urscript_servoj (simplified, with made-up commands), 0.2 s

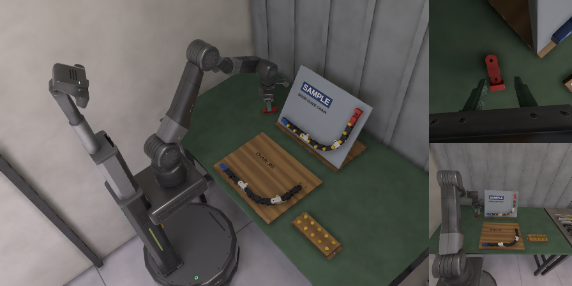R joints -6 51 69 0 59 47, 653 -5 58, 0 0 -100, -66 -75 0, 46. Torso joints 481. Base. Camera -203 -1047 1393, 29 59 -76, 80 -59 -15
servoj([-0.1020, 0.8948, 1.2121, 0.0003, 1.0374, 0.8283])
rq_move(149)
set_torso([0.481])
set_base([0.000, 0.000, 0.0000])

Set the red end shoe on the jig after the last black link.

servoj([-0.1055, 0.9375, 1.1616, -0.0001, 1.0455, 0.7560])
set_base([0.000, 0.000, -0.0001])
